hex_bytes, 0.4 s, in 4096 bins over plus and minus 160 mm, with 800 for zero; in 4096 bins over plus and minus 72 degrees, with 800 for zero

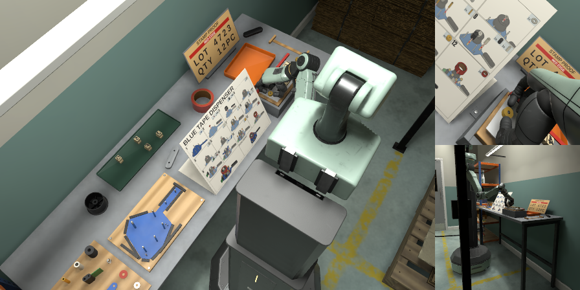R 199 1358 1029, 0 100 0, -92 0 40, 12, tips 22 34 129, 23 79 131, 8 52 89, -13 49 79. Base. Camera 2296, -2 87 50, 100 2 0

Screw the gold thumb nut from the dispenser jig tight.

80480C7FB7FF7F86E0ECC8028207FD8077E47F380080C8078007F9800800800800
